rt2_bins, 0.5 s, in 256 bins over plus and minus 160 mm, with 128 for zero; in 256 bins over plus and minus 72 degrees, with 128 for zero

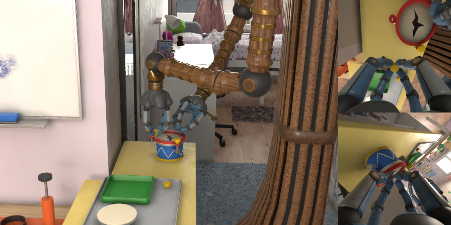R 384 -120 120, 42 72 -56, 29 48 83, 11, tips 0 -15 179, 16 0 178, 0 15 179, -16 0 178. L 466 44 167, 1 -2 -100, -52 -85 1, 20, tips 0 20 178, 20 0 178, 0 -19 178, -20 0 178. Camera 208 1738 829, 11 -94 -32, -99 -12 0

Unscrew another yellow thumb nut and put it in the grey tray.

0 128 128 128 128 128 128 234 128 128 128 128 128 128 128 128 128 128 128 128 105 207 125 128 128 57 248 128 128 128 128 128 128 128 128 128 128 128 128
